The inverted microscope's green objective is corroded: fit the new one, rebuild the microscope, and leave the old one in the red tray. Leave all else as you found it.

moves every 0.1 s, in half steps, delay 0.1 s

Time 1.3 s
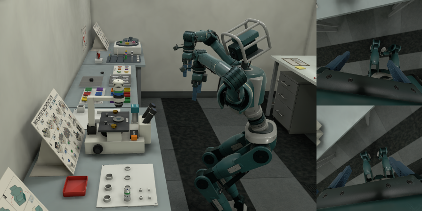C523 R551642699501600500531500595110e589599762 L558653636500600500531500595110e588605567

hold
R500496500 L500496500
R500486500e500486500 L500486500e500486500
R500472500e500470500 L500472500e500470500
R500460500e500460500 L500460500e500460500
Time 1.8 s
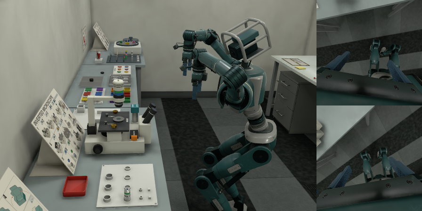C523 R551639699501600500531500595110e589596762 L558650636500600500531500595110e588602567

R500452500e501456498 L500450500e502456501
R500448500e501456498 L500448500e502454501
R500454500e500458500 L500456500e500456500
R500458500e500458500 L500458500e500458500
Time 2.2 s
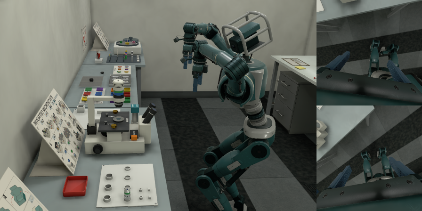C523 R551628699501600500531500595110e589586762 L558639636500600500531500595110e588592568

R500460500e500460500 L500460500e500460500
R500460500e500460500 L500460500e500460500
R500462500e500460500 L500462500e500460500
R500462500e500460500 L500462500e500460500
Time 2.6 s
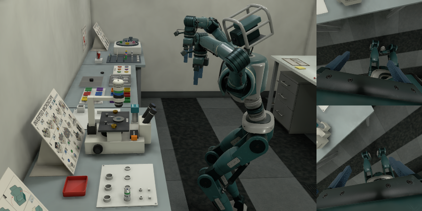C523 R551619699501600500531500595110e589577762 L558630636500600500531500595110e588583568

R500458500e500460500 L500460500e500460500
R500462500e500460500 L500462500e500462500
R500466500e499462502 L500464500e498462499
R500472500e498462503 L500472500e497464498
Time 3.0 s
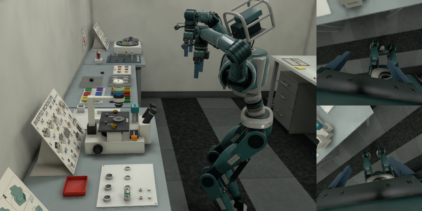C523 R551610699501600500531500595110e589568762 L558622636500600500531500595110e588574568

R500486500e498476503 L500486500e497478498
R500496500
hold
hold
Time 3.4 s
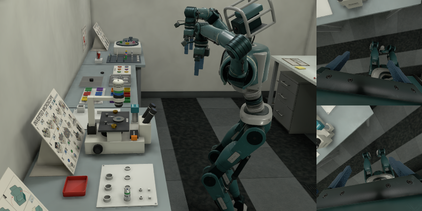C523 R551609699501600500531500595110e589565762 L558620636500600500531500595110e588571567

hold
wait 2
R501500496496500499500
R504500488491502498500
R508500483486504495500e505500506
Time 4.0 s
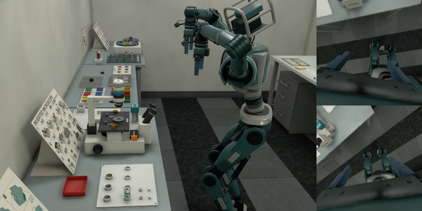C523 R551609698502600497532502595110e589566763 L558620636500600500531500595110e588571567

R511500476481506492500e508498509
R512496469473508492500e507500513
R514492463467510490500e506502518
R516486457464512487500e508502519
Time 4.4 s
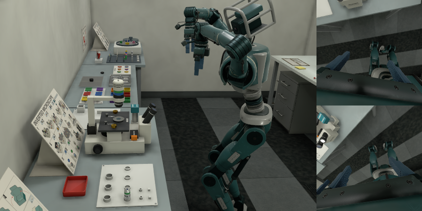C523 R554608691507597478538518591110e590566766 L558620636500600500531500595110e588571567

R515480451458516485500e510502520
R513470447452520483500e512504524
R511458447449524481500e514504528
R502444451447528477500e514504528
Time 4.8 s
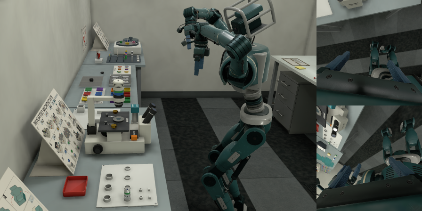C523 R557601680513582445555541573110e593566771 L558620636500600500531500595110e588571567

R493432454442534473500e517506531
R481424462439540471500e518508532
R466414476439544468500e520510533
R451408492438550462500e521510534
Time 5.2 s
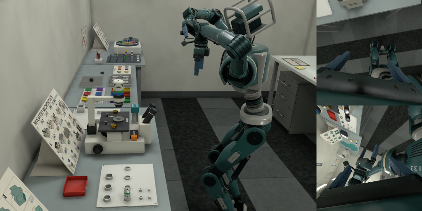C523 R553585671505548412581549532110e597568778 L558620636500600500531500595110e588572567

R434406510436554458500e523510536
R419414533437558454500e523512536
R406428559440562451500e526514535
R398448583442566445500e527516536
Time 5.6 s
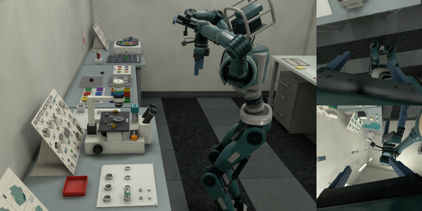C523 R535566678472507404595518473110e602570785 L558620636500600500531500595110e588572567

R395472606443568440500e529516535
R397504625445568437500
R409534637450568434500
R421556644450566428500e528516529
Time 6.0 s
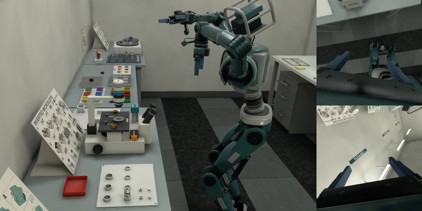C523 R513567705427498431563458435110e609573792 L558620636500600500531500595110e588572567

R441574644446566425500e524522528
R461588642448562424500e519524528
R480584636448560430500e518526526
R502586621452556432500e516526522
